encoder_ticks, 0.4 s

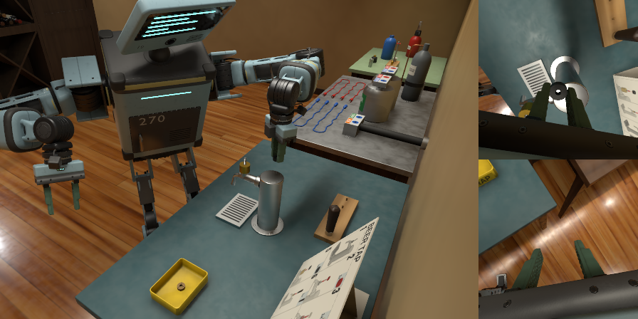R joints 92 79 -61 138 -113 89 42, 422 -356 952, 40 -11 -91, 20 -96 21, 50. L joints 140 50 -105 106 -75 89 143, 488 259 1009, 0 1 -100, 100 -2 0, 25. Torso joints 400. Base. Camera 1204 -208 1533, -76 36 -54, 41 91 2
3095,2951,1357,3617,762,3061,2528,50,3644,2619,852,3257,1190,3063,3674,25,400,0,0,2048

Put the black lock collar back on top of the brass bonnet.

3097,2950,1358,3618,763,3062,2528,50,3665,2532,886,3337,1238,3044,3827,13,400,0,0,2048
